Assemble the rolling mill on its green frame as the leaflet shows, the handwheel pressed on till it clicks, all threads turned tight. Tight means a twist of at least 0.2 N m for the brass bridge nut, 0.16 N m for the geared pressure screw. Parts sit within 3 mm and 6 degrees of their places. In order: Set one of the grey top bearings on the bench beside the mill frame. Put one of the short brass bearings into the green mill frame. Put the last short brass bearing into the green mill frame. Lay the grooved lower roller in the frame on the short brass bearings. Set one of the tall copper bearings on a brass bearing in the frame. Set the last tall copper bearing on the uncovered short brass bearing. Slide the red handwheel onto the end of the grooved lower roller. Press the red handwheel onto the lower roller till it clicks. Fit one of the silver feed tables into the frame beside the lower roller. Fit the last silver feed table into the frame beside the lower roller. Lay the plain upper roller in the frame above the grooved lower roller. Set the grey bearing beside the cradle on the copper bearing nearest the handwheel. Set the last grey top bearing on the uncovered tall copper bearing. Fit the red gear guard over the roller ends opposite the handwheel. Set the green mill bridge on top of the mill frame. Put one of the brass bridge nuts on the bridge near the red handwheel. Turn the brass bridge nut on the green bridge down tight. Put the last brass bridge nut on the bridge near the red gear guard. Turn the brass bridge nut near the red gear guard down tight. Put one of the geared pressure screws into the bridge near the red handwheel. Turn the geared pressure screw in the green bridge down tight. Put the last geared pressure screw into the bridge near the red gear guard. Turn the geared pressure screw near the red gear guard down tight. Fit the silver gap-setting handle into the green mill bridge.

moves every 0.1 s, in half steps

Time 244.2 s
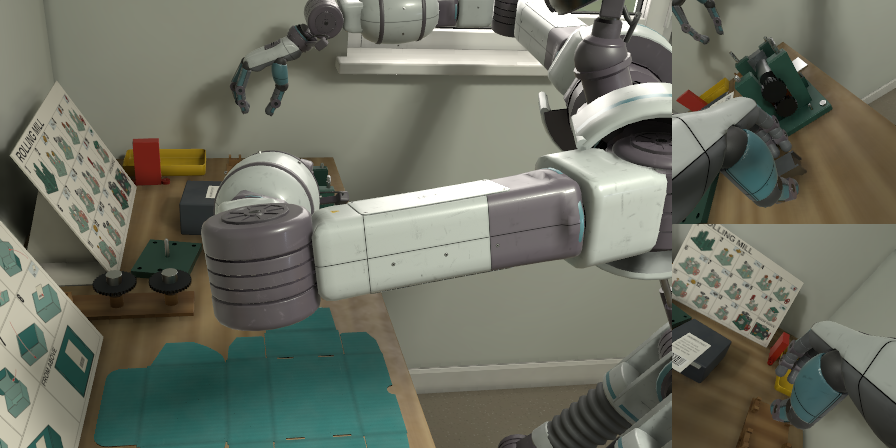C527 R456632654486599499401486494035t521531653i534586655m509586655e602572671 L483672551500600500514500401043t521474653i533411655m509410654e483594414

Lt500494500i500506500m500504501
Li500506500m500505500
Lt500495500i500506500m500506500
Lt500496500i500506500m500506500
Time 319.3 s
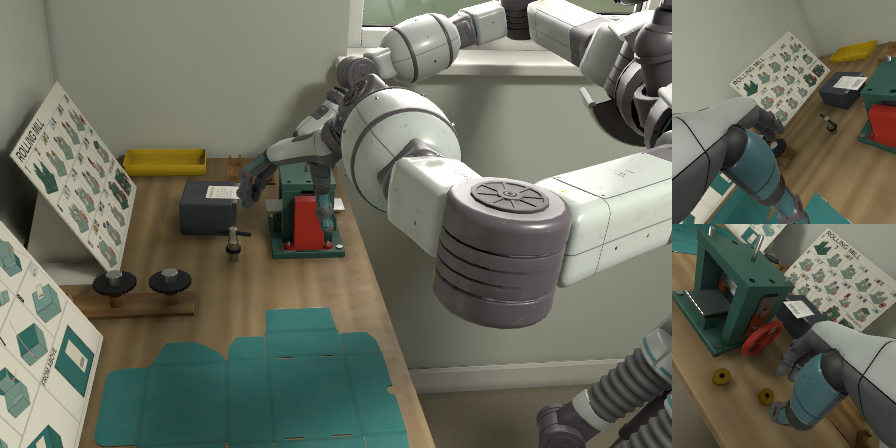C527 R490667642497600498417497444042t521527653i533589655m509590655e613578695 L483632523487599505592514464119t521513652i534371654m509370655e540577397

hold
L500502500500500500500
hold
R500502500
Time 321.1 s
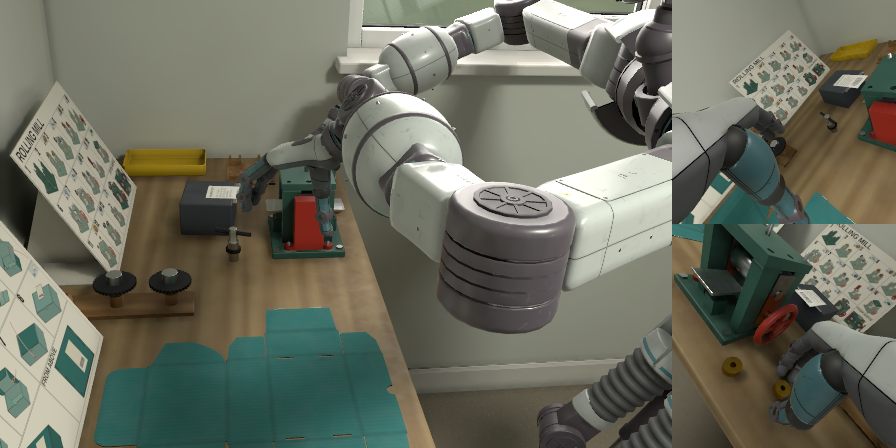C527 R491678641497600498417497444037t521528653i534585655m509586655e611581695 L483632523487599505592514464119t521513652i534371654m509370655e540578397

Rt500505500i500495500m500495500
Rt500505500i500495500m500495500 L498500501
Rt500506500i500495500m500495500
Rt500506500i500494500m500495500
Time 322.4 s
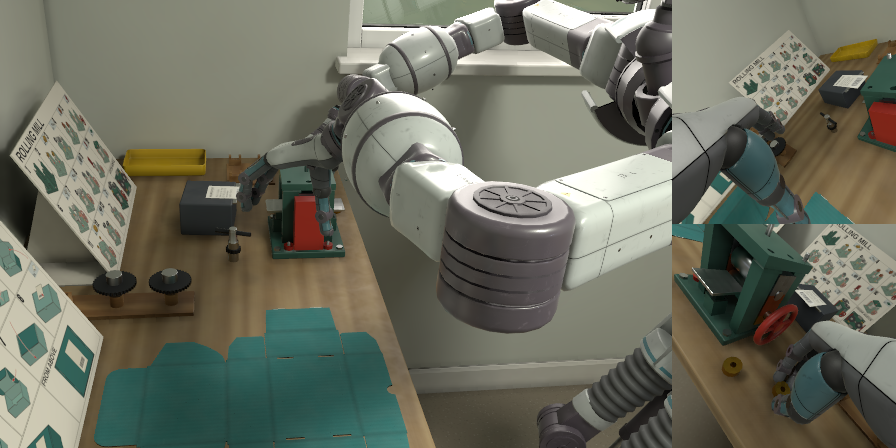C527 R491678641497600498417497444017t521536654i534574655m509573655e611581695 L483632523487599505592514464119t521513652i534371654m509370655e540578397

Rm499493497
hold
Ri498490497
R500492500t503527491i497485495m499489495
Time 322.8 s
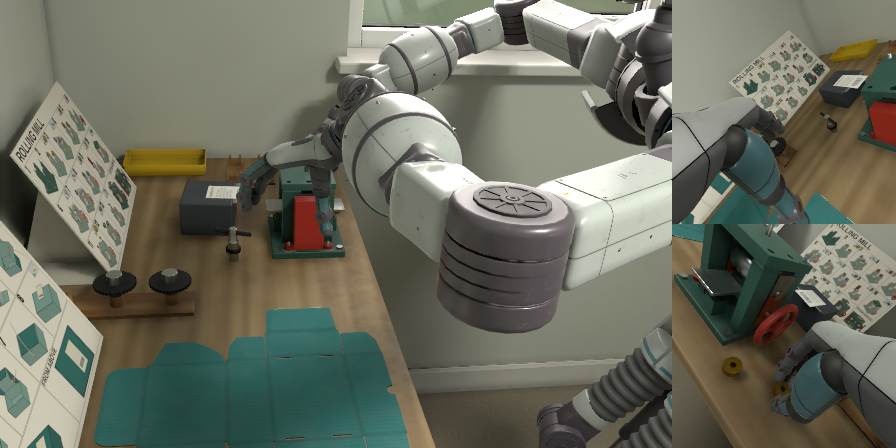C527 R491678640497600498417497444017t521536654i534574655m509573654e611581695 L483632523487599505592514464119t521513652i534371654m509370655e540578397

R500476500t503530490i497484494m499488494
R499456498500496500500t503530490i497483494m499487494
R499444498500494500500m500487494e507484502
R499432496500490500500e510480502
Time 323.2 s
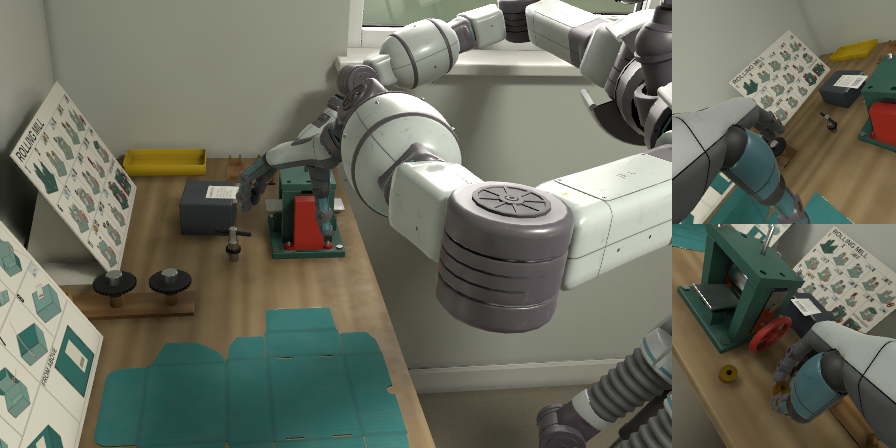C527 R491670640497600498418497442015t521538653i534574655m508573654e613579695 L483632523487599505592514464119t521513652i534371654m509370655e540578397

R498422491500484500500e503484500
R492410485500474500500e492482497
R489404475499464498500e478480493
R479402458499456498500
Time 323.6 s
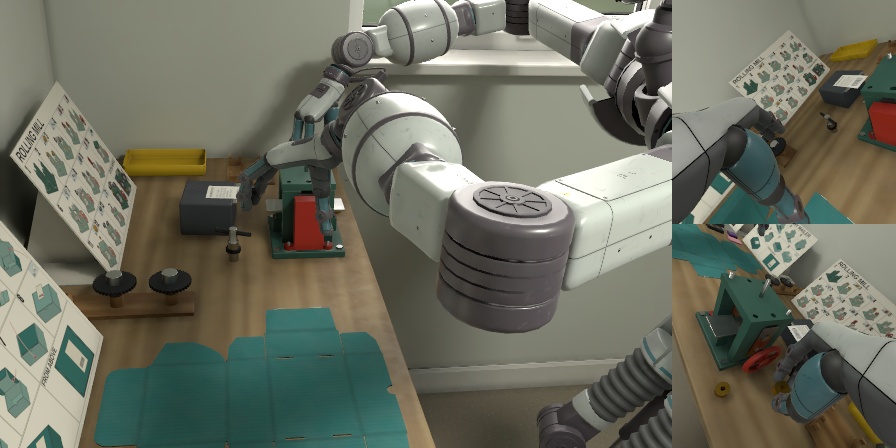C527 R490650637497600498431496428015t521538654i535574655m509573654e612575695 L483632523487599505592514464119t521513652i534371654m509370655e540578397

R473412442500450500500
R465432427500452500500
R463454418500458500500e412476463
R463474418499468498500
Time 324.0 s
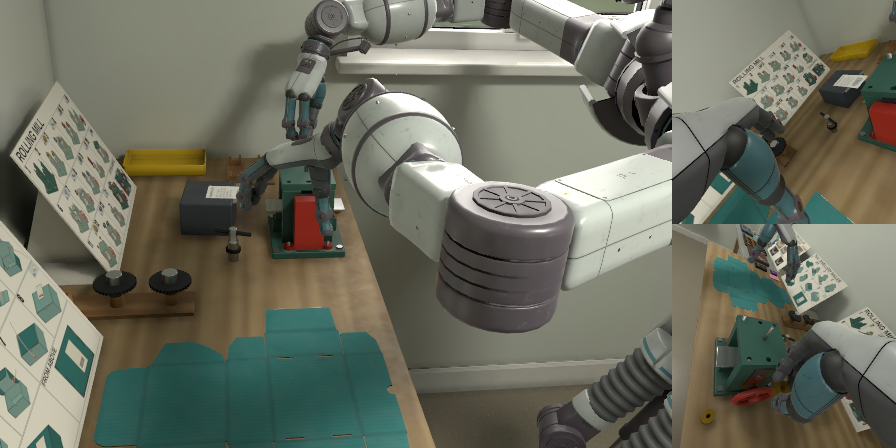C527 R483635622497600497459496409015t521538654i535574655m509573654e596570689 L483632523487599505592514464119t521513652i534371654m509370655e540578397

R467482426500478500500
R474490437500486500500
R479494449500492500500e456490474
R485504465500494500500t502522493i497486495m500491496
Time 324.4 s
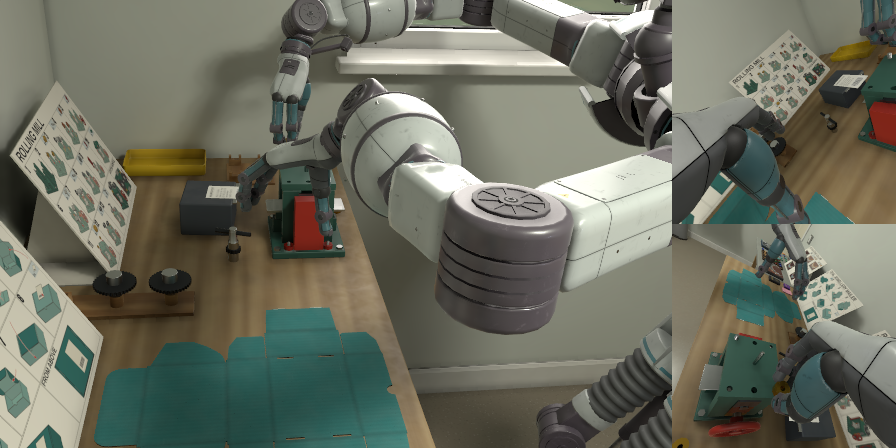C527 R477633608498600497471496404015t521538654i535574655m509573654e583568682 L483632523487599505592514464119t521513652i534371654m509370655e540578397

R490510477
R496512490
Rt502522493
R500500500
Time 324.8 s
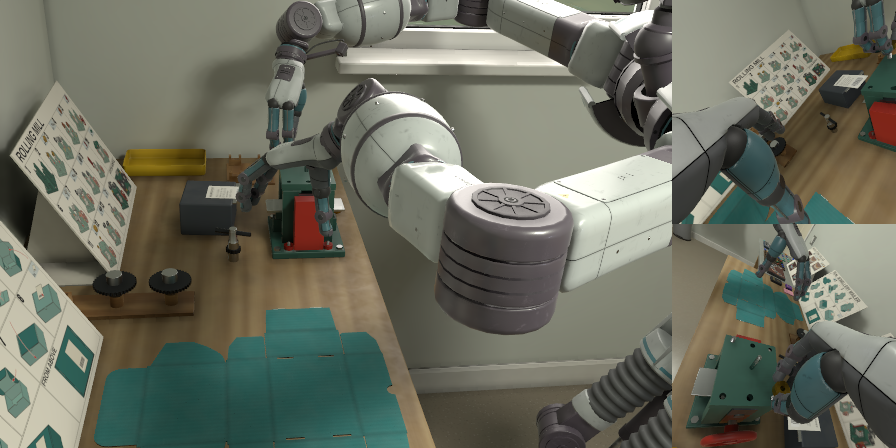C527 R476635605498600497472496404016t522537654i535574655m509573654e581569681 L483632523487599505592514464119t521513652i534371654m509370655e540578397

hold
hold
hold
R498504501
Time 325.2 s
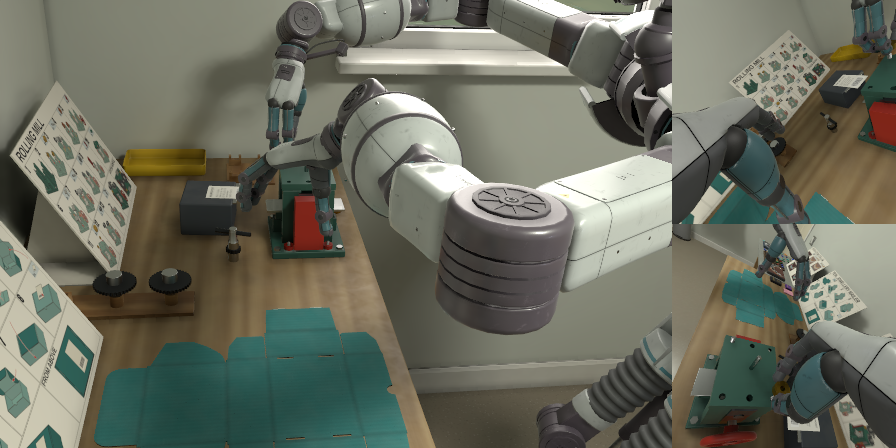C527 R476635605498600497472496404016t522537654i535574655m509573654e581569681 L483632523487599505592514464119t521513652i534371654m509370655e540578397

R498508504
R498508504
R497508503502500499500t502523493
R498508501502504499500
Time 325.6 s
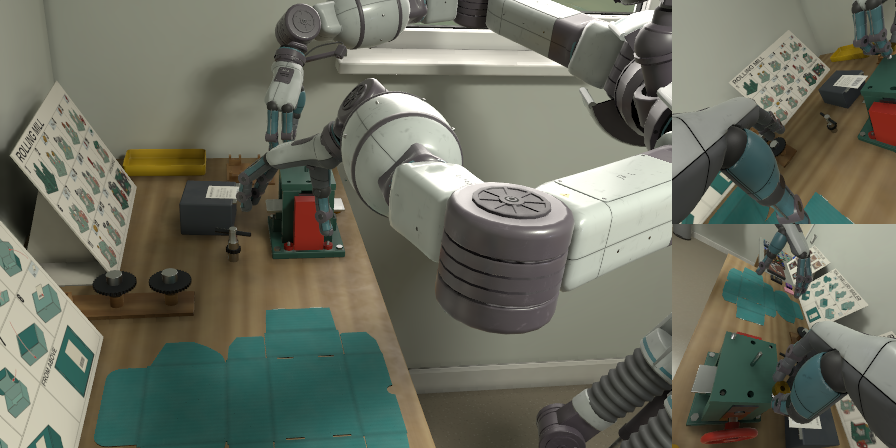C527 R475637606498600497472497404016t522537654i535574655m509573654e580569680 L483632523487599505592514464119t521513652i534371654m509370655e540578397

R500506500500508500500
R500504500500516500500
R500504500500524500500
R501504502500530500500e523482511
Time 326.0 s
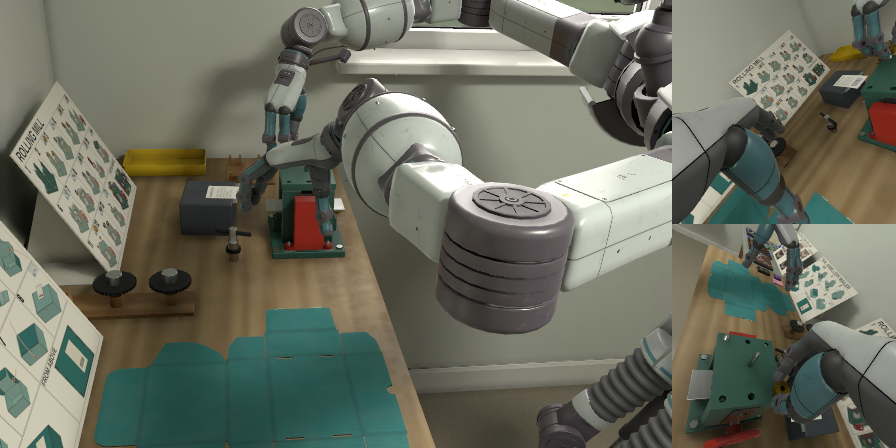C527 R475638606498600498458497409016t522537654i535574655m509573654e582569682 L483632523487599505592514464119t521513652i534371654m509370655e540578397

R501504502498536501500t502525492i496485495m499490496
R500502500498538501500t503528491i496483494m499489495
R500504500500540500500t503531489i496482493m499488494
R498502501500542500500t503532488i496481492m499487494
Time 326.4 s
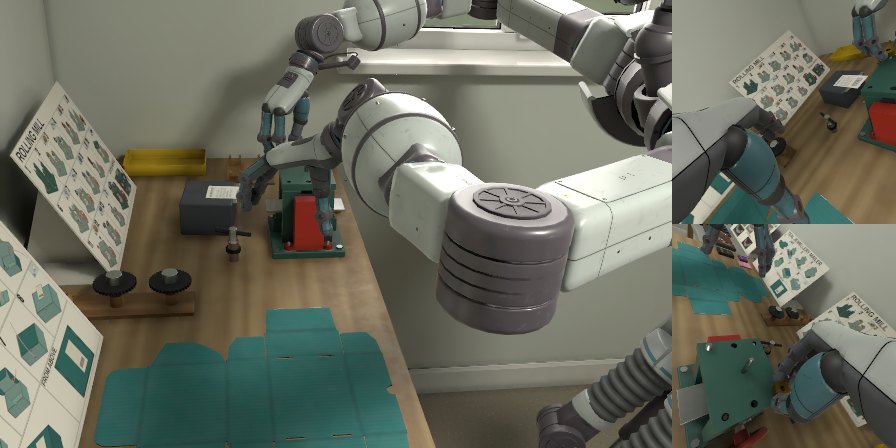C527 R475638606498600498433497425015t522538654i534574655m509572654e587565684 L483632523487599505592514464119t521513652i534371654m509370655e540578397

R498502501500538503500e514468501
R500500500500522503500
hold
R497500500500502500500
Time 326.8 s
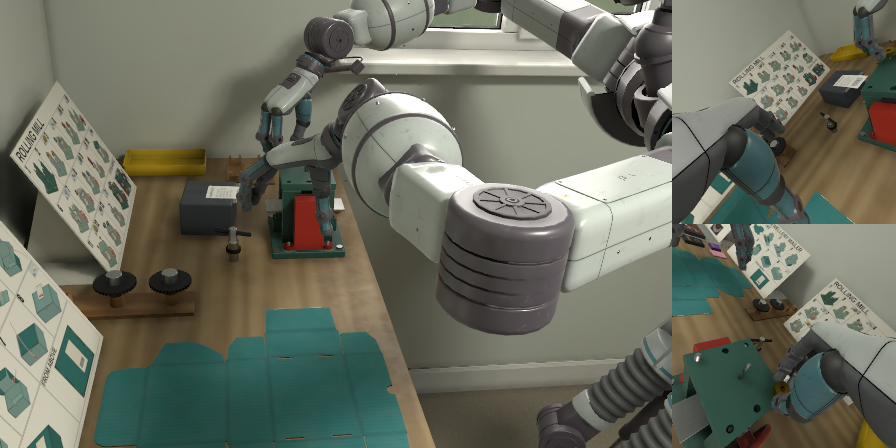C527 R475639606497600498424496435015t522538654i534574655m509572654e590561684 L483632523487599505592514464119t521513652i534371654m509370655e540578397

hold
hold
R498502501501508502500
R498504501500518500500
